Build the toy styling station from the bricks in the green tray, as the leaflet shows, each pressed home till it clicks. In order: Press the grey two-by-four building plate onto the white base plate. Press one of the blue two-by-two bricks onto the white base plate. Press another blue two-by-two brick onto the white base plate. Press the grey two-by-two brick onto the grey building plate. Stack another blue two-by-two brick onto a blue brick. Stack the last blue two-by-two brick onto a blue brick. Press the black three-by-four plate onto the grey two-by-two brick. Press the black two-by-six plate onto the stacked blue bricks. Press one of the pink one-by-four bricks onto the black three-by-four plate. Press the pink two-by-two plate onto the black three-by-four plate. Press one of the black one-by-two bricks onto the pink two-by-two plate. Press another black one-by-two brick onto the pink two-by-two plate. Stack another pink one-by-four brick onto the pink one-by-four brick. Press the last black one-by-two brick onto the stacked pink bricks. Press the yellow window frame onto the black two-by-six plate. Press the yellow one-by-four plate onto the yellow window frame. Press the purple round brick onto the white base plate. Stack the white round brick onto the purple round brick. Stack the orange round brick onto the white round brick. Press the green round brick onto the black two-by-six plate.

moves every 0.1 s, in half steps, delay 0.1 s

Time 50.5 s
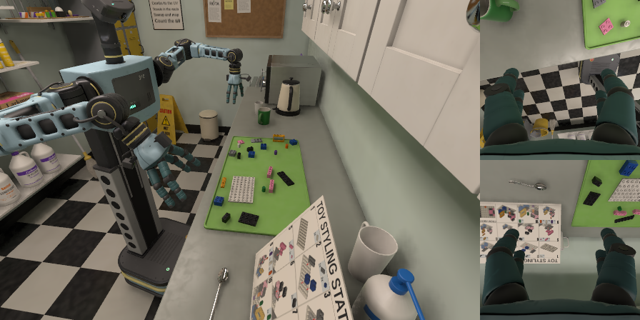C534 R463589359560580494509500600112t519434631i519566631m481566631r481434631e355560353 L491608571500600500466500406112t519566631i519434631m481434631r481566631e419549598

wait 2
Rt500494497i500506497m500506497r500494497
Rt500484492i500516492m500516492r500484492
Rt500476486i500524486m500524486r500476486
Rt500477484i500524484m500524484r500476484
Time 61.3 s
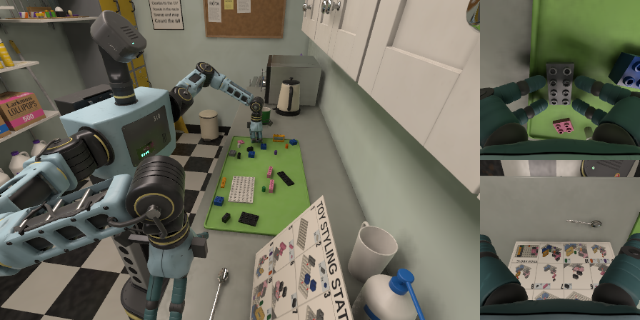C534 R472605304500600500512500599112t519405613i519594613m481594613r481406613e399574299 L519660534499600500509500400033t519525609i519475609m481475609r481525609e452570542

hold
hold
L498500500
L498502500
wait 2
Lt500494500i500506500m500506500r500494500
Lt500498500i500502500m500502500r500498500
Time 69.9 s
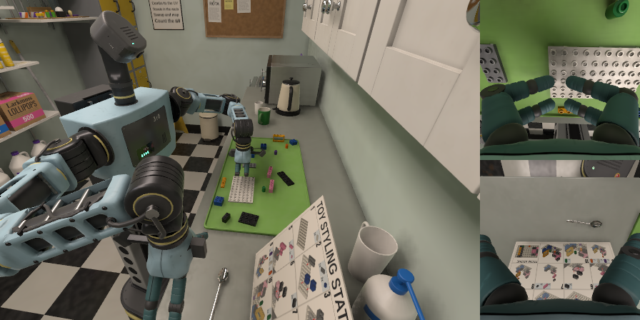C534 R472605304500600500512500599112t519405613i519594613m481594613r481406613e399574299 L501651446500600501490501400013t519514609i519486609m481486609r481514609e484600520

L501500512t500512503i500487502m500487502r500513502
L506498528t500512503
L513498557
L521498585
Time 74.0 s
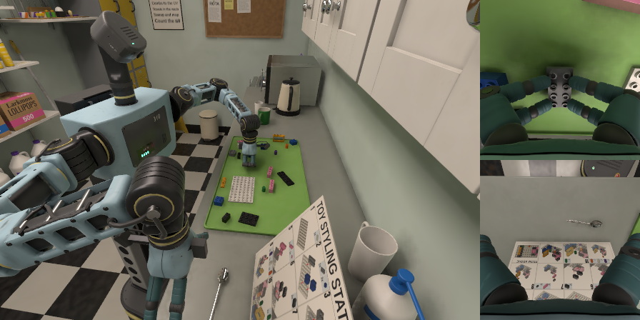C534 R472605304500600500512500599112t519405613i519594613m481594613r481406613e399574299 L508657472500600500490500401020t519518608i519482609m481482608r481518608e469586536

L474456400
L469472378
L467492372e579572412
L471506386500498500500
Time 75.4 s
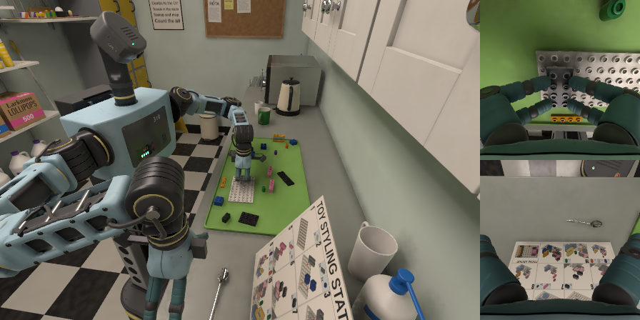C534 R472605304500600500512500599112t519405613i519594613m481594613r481406613e399574299 L501655442500600500491500400020t519518608i519482609m481482608r481518608e485603517

L500510500
L498508502
L496506502
L494506502
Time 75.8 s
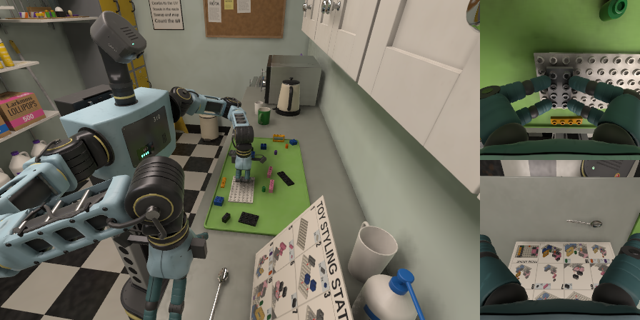C534 R472605304500600500512500599112t519405613i519594613m481594613r481406613e399574299 L501657442500600499490499401020t519518608i519482609m481482608r481518608e485604517

L496508502
L498510502
L498512502
L498516502
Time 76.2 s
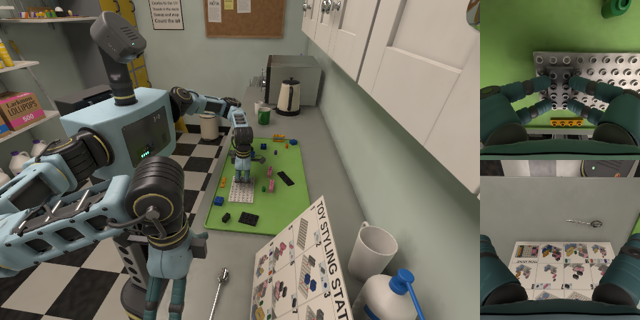C534 R472605304500600500512500599112t519405613i519594613m481594613r481406613e399574299 L501657442500600499490499401020t519518608i519482609m481482608r481518608e485604517

L498520502
L498524504
L498524504
hold
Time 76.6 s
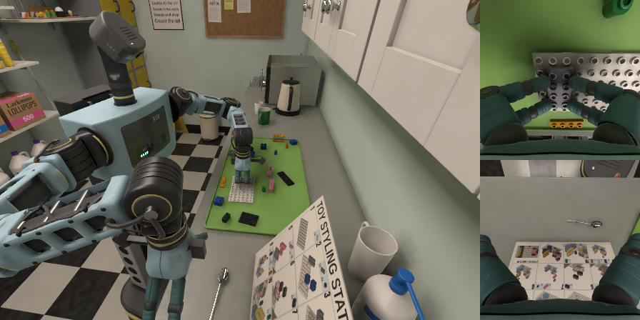C534 R472605304500600500512500599112t519405613i519594613m481594613r481406613e399574299 L501658442501600499490499401020t519518608i519482608m481481607r481518608e485604518

L498518504502500502500
hold
hold
hold
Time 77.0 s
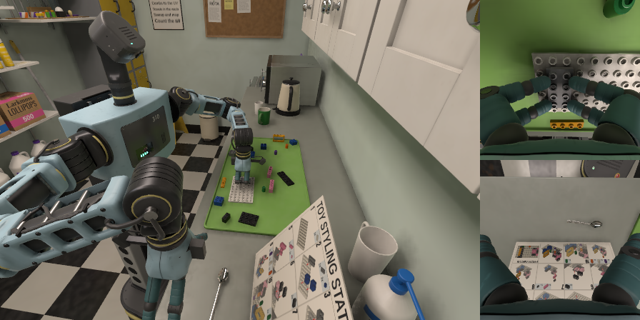C534 R472605304500600500512500599112t519405613i519594613m481594613r481406613e399574299 L501658442500600500490500401020t519518607i519481608m481481607r481518607e485604517

L498506504t500498500i500503499m500503499r500497499
L498496504t500500501i500501500m500501500r500500501
L498494504t500502500i500498500m500498500r500502500
L500492504t500505500i500496500m500496500r500504500
L498492502t500507501i500494501m500494501r500506501
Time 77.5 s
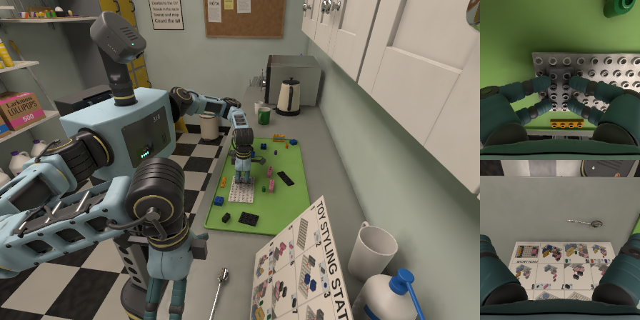C534 R472605304500600500512500599112t519405613i519594613m481594613r481406613e399574299 L501658442500600500490500401022t519519608i519481608m481481607r481519608e485604517

L498490500i500495502m500495502r500506502
L494478500500494500500t500503502i500496502
L490464499500484500500t500502501
L480464501500458500500t500501501m500499501
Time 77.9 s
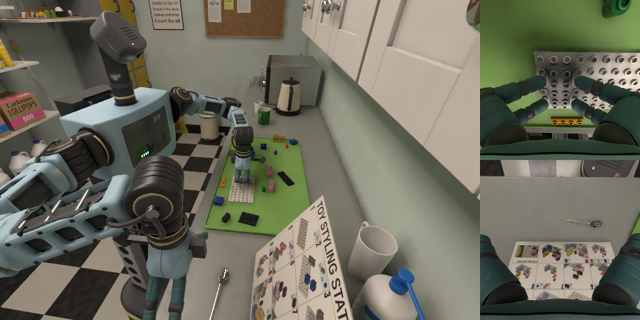C534 R472605304500600500512500599112t519405613i519594613m481594613r481406613e399574299 L501655442500600500491500400033t519525609i519476609m481476609r481524609e485603517

L468476500500434500500
L458488500500412500500
L452496497500402500500m500499500
L450500497500398500500
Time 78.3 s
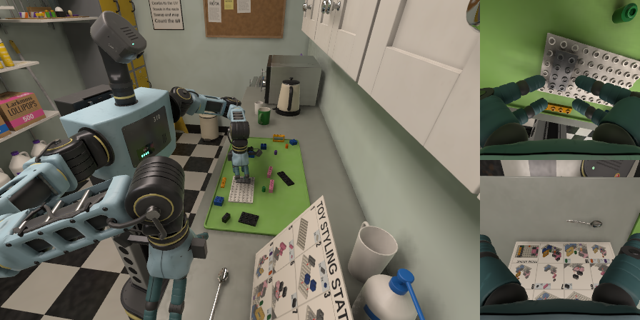C534 R472605304500600500512500599112t519405613i519594613m481594613r481406613e399574299 L496651442500600500530500405035t519526610i519475610m481475610r481525610e485604518

L450500497500396500500
L450500497500394502500
L450500497500396502500
L454500497500402502500
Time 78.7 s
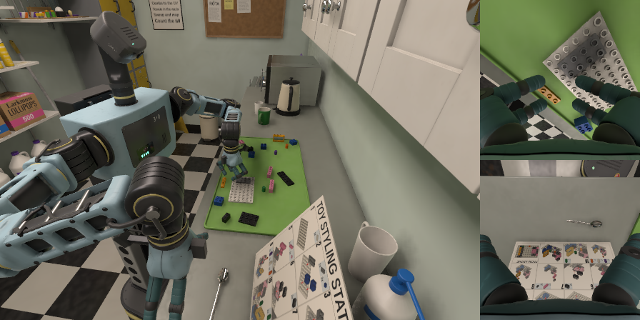C534 R472605304500600500512500599112t519405613i519594613m481594613r481406613e399574299 L488651441501600500574499433035t519526610i519475610m481475610r481525610e484606517

L458500498500414500500
L468500498500432500500
L476500501500452500500
L486500499500472500500
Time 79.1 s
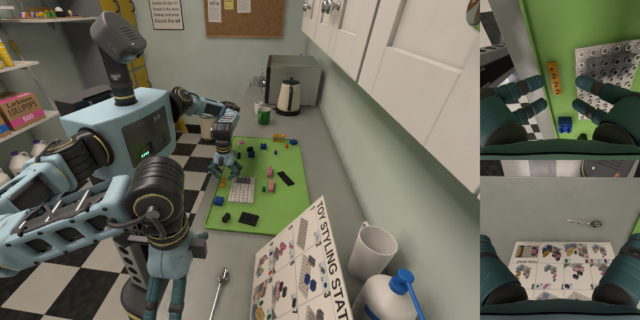C534 R472605304500600500512500599112t519405613i519594613m481594613r481406613e399574299 L481651441501600500599499483035t519526610i519475610m481475610r481525610e483609516

hold
hold
hold
hold
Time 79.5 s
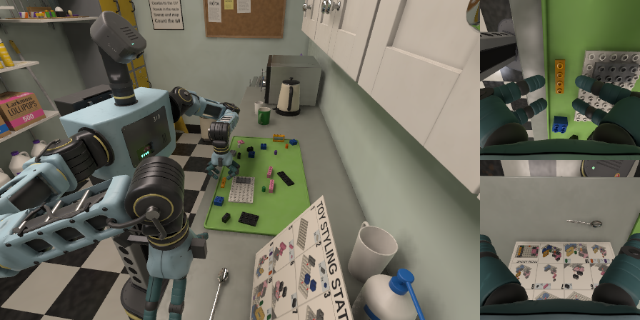C534 R472605304500600500512500599112t519405613i519594613m481594613r481406613e399574299 L480651441501600500600499491035t519526610i519475610m481475610r481525610e483610516

hold
hold
L500500504
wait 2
L498500502
hold
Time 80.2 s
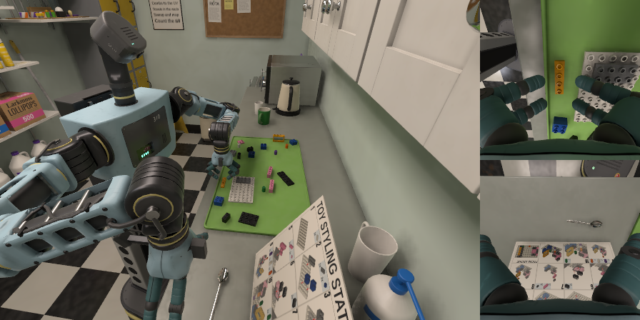C534 R472605304500600500512500599112t519405613i519594613m481594613r481406613e399574299 L480652441501600500600499491035t519526610i519475610m481475610r481525610e483610516

hold
L498506502t500496499i500504499m500504499r500496499
L498512504
L498522504500500502500i500504499m500504499r500496499
L498528504t500495500i500505500m500505500r500495500
L498530502t500498499i500502499m500502499r500498499
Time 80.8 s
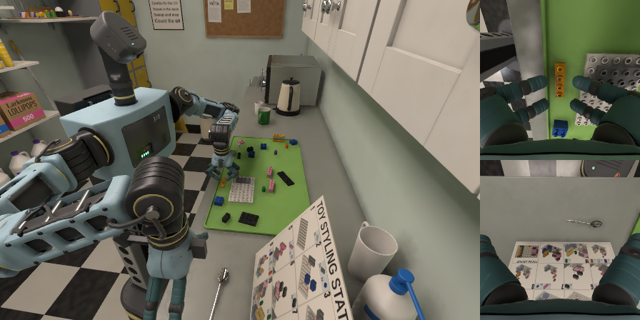C534 R472605304500600500512500599112t519405613i519594613m481594613r481406613e399574299 L480655441500600500600500491027t519521609i519479609m481479609r481521609e482610517

L498530502t500497500i500503500m500503500r500497500
L498526500t500499499i500502499m500502499r500498499
L498520502t500500501i500500501m500500501r500500501
L498512502t500498499i500502499m500502499r500498499
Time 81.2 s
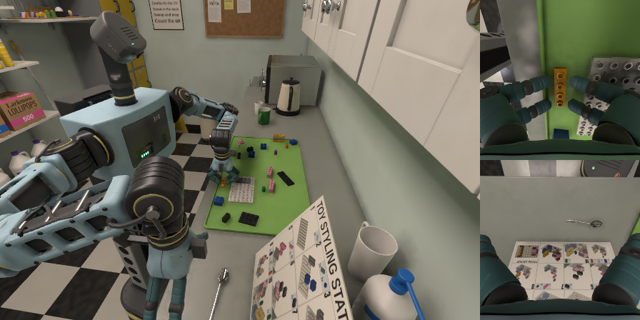C534 R472605304500600500512500599112t519405613i519594613m481594613r481406613e399574299 L480659441499600500600501491022t519519609i519481609m481481608r481518608e481611517

Lt500500501i500500501m500500501r500500501
Lt500498499i500502499m500502499r500497499
L500502502t500500501i500499502m500500502r500500501
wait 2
Lt500495500i500504502m500504501r500495500
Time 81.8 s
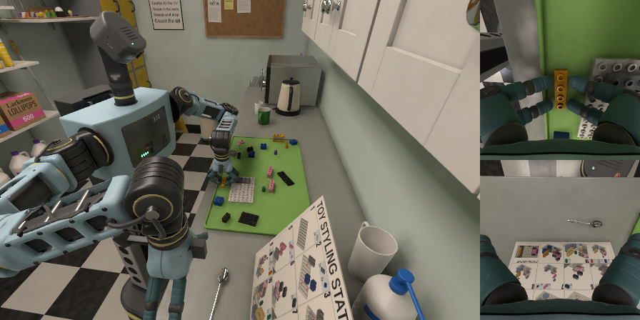C534 R472605304500600500512500599112t519405613i519594613m481594613r481406613e399574299 L480660441499600500600501491019t519518609i519483608m481483608r481517609e481611517

Li500504501
Lt500495500i500504501m500504501r500495500
Lt500495500i500504501m500505500r500495500
Lt500495500i500504501m500505500r500495500
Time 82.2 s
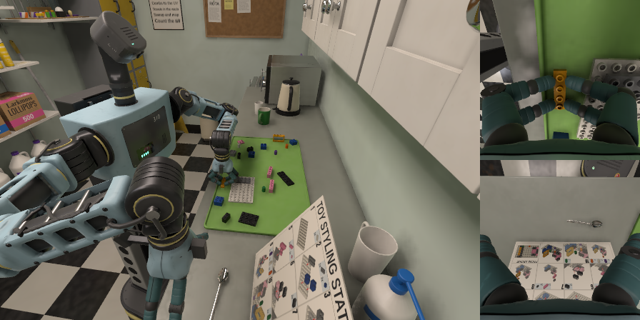C534 R472605304500600500512500599112t519405613i519594613m481594613r481406613e399574299 L480660441499600500600501491009t519513609i519487609m481487609r481512609e481611517

Lt500499499i500501499m500501499r500499499
Lt500498498i500503497m500503497r500497497
hold
Lt500497499i500504498m500504498r500496498
Lm500504498r500496498
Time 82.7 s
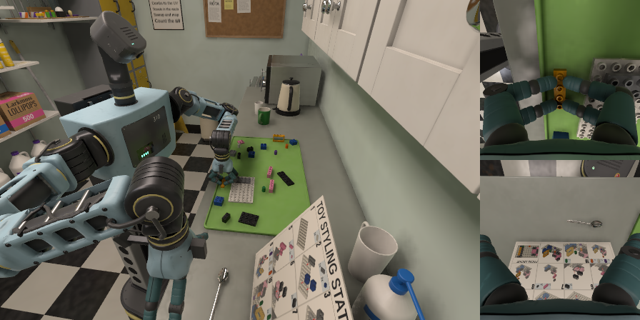C534 R472605304500600500512500599112t519405613i519594613m481594613r481406613e399574299 L480660441500600500600500491006t519511609i519489608m481489608r481511608e481611517

Lt500497499i500505498m500505498r500495498
Lt500496498m500506497r500494497
Li500506496
Lt500495497i500507496m500507496r500493496
hold
Lt500495496i500508495m500508495r500492495
L500494504500502500500
L506478508500504500500
L524466527500518500500
L555466555500538500500m500509494r500491494
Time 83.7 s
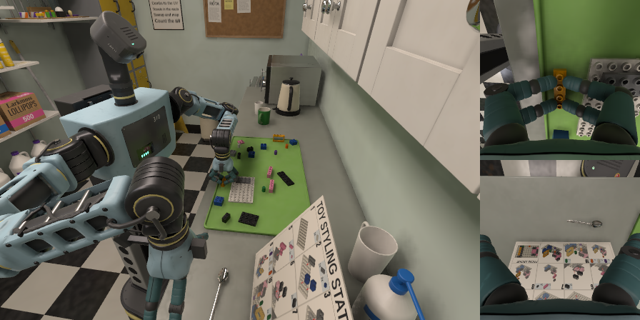C534 R472605304500600500512500599112t519405613i519594613m481594613r481406613e399574299 L480658442499600500599501490006t519511609i519489609m481489609r481511609e481611518

L585476583500558500500
L608488607500574500500
L612498613500578498500
L606506606500576498500
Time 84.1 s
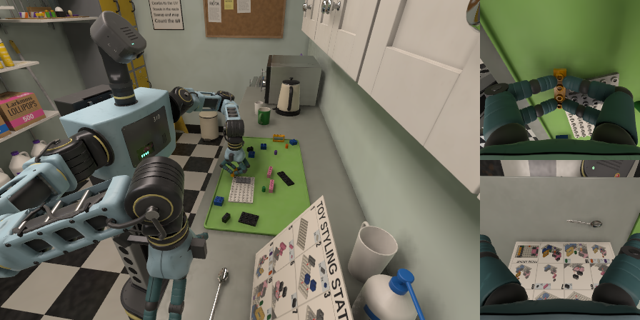C534 R472605304500600500512500599112t519405613i519594613m481594613r481406613e399574299 L497654458499600500588501452005t519510608i519489609m481489609r481510609e475595531

L583516585500560498500
L553526555500538498500
L526530528500520498500
L507522510
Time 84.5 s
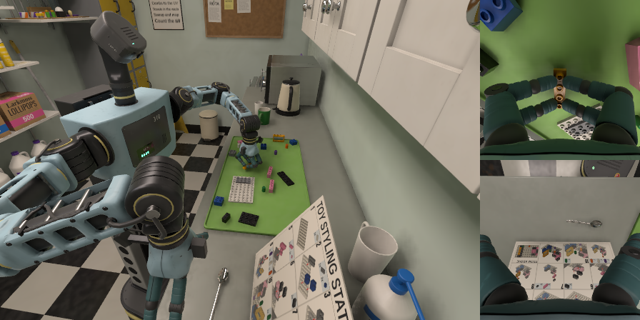C534 R472605304500600500512500599112t519405613i519594613m481594613r481406613e399574299 L508657469499600500572500431006t519510608i519489609m481489609r481510609e471590534

L500512502
hold
Lt500495497i500509493m500509493
L498502500
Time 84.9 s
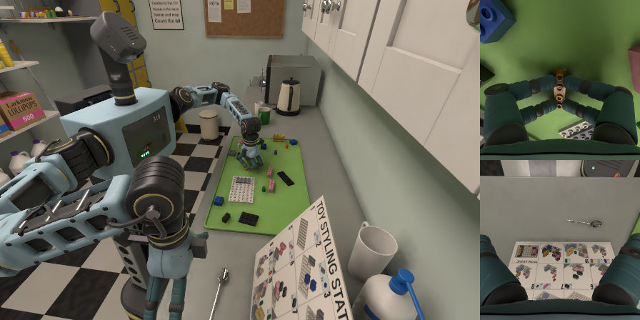C534 R472605304500600500512500599112t519405613i519594613m481594613r481406613e399574299 L509660469500600500570500429006t519510608i519489609m481489609r481510609e471591534

hold
hold
Lt500496498i500507496m500507495r500493496
Lt500499499i500502498m500502498r500498498
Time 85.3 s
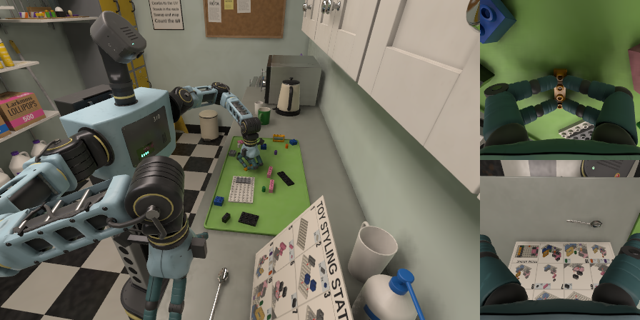C534 R472605304500600500512500599112t519405613i519594613m481594613r481406613e399574299 L509660469500600500570500429006t519511609i519489608m481489609r481511609e471591534

Lt500501500i500499500m500499500r500501500
Lt500503500i500496500m500496500r500503500
Lt500506500i500494500m500494500r500506500
Lt500509500i500492500m500491500r500510500
Lt500506500m500493500r500507500
Lm500496500
hold
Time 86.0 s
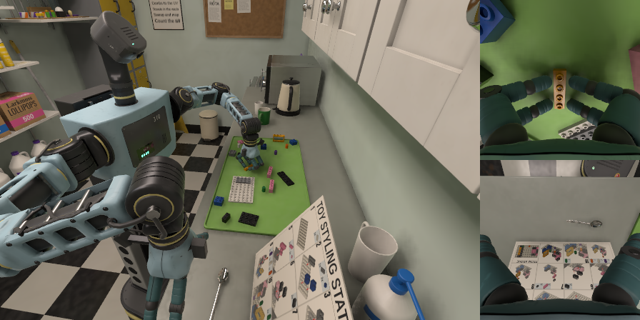C534 R472605304500600500512500599112t519405613i519594613m481594613r481406613e399574299 L509660469500600500571500429022t519519609i519481608m481481609r481519609e471591534

hold
L498496502
L498480502
L498464502
L498452500
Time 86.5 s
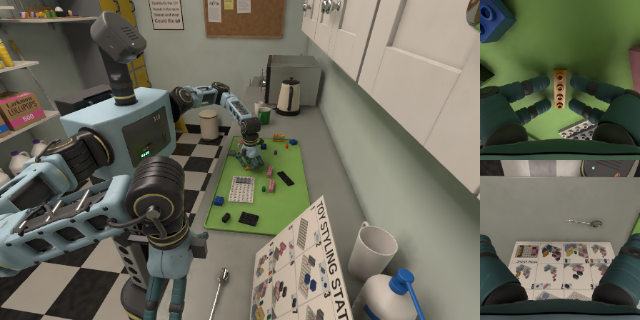C534 R472605304500600500512500599112t519405613i519594613m481594613r481406613e399574299 L509658469500600500571500429023t519519609i519480608m481480609r481520609e471590535

L498450500
L498464500
hold
hold
